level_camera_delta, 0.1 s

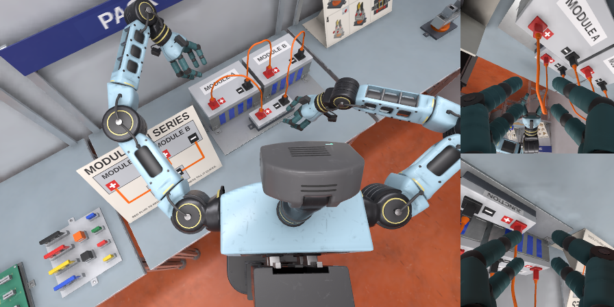R 171 818 471, -52 84 17, -31 0 -95, 32, tips 19 -24 131, 19 24 131, -19 25 131, -19 -24 131. L -147 676 578, 56 82 -15, 26 0 97, 33, tips 19 24 131, 19 -24 131, -19 -25 131, -19 25 131. Base. Camera 1012, -5 92 38, 100 6 0

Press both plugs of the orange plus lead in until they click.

R520489470497499492499i500500500m500500500r500500500 L516446478501468508500i500500500m500500501r500500500 B500500500
